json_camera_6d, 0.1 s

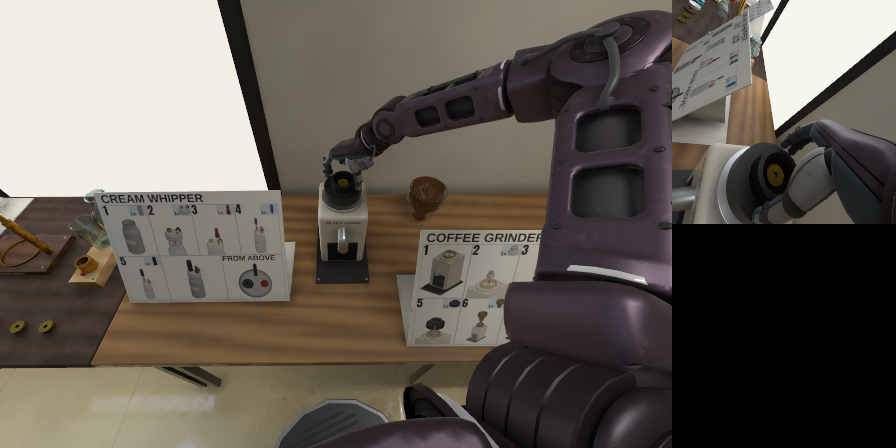R 16 -104 636, 0 62 78, -80 -46 37, 71, tips 13 -3 104, 20 81 105, 5 81 105, -8 34 54, -18 33 48. Base. Head -22 51. Camera 703, 0 -63 -78
{"arm": {"position": [0.016, -0.104, 0.636], "rotation": [-0.596, 0.630, -0.499, -0.803, -0.464, 0.374], "gripper": 0.071, "thumb": [0.013, -0.003, 0.104], "index": [0.020, 0.081, 0.105], "middle": [0.005, 0.081, 0.105], "ring": [-0.008, 0.034, 0.054], "little": [-0.018, 0.033, 0.048]}, "base": [0.000, 0.000, 0.000], "head": [-0.381, 0.894]}

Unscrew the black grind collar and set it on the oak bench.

{"arm": {"position": [0.017, -0.103, 0.636], "rotation": [-0.770, 0.496, -0.402, -0.639, -0.596, 0.487], "gripper": 0.070, "thumb": [0.013, -0.002, 0.104], "index": [0.020, 0.081, 0.105], "middle": [0.005, 0.081, 0.105], "ring": [-0.008, 0.034, 0.055], "little": [-0.018, 0.033, 0.049]}, "base": [0.000, 0.000, 0.000], "head": [-0.381, 0.894]}
